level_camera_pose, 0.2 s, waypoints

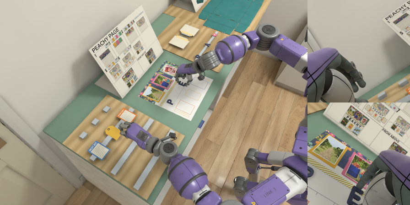R 149 887 741, 0 100 -1, -87 0 50, 18, tips 15 24 124, 15 70 125, 7 44 69, -10 41 61. L -116 843 438, -60 71 37, 60 71 -37, 20, tips 15 -30 125, 24 -65 125, 6 -65 125, -10 -40 66. Base. Camera 947, 0 82 57, 100 0 0
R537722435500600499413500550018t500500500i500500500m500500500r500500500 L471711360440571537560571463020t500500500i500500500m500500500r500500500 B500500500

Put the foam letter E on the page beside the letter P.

R530724427499600499413500549003t501505499i501496499 Lt500501500
